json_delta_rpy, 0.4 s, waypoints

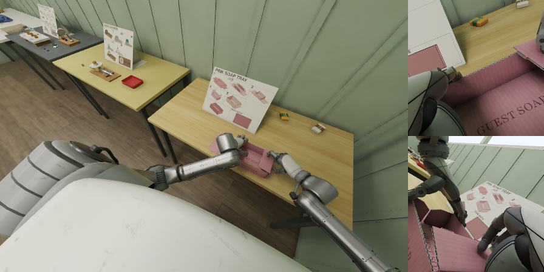R 547 -136 867, 32 40 -86, 55 65 51, 32, tips 14 17 124, 17 84 125, 7 47 81, -11 44 71. L 541 20 830, -6 -25 -97, -100 6 5, 104, tips 6 40 114, 25 -143 112, 6 -143 112, -11 -143 108. Base. Camera 117 32 1523, 52 27 -81, 46 -89 0

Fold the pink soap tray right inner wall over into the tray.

{"right": {"position": {"x": -1.8, "y": 4.2, "z": -0.5}, "rotation": {"roll": -0.8, "pitch": 0.3, "yaw": 17.1}, "thumb": {"thumb_x": 0.2, "thumb_y": -0.1, "thumb_z": 0.0}, "index": {"index_x": -0.4, "index_y": -0.4, "index_z": -0.1}, "middle": {"middle_x": 0.0, "middle_y": 0.7, "middle_z": -0.4}, "ring": {"ring_x": 0.0, "ring_y": 0.0, "ring_z": -0.7}}, "left": {"position": {"x": -0.8, "y": -1.1, "z": -4.3}, "rotation": {"roll": -0.1, "pitch": 0.3, "yaw": -0.1}, "thumb": {"thumb_x": 0.0, "thumb_y": -1.0, "thumb_z": 1.0}, "index": {"index_x": 0.0, "index_y": 2.5, "index_z": 2.1}, "middle": {"middle_x": -0.2, "middle_y": 0.1, "middle_z": -0.3}, "ring": {"ring_x": 0.1, "ring_y": 2.1, "ring_z": 1.0}}, "base": {"forward": 0.1, "left": -0.1, "turn_left": 0.0}}
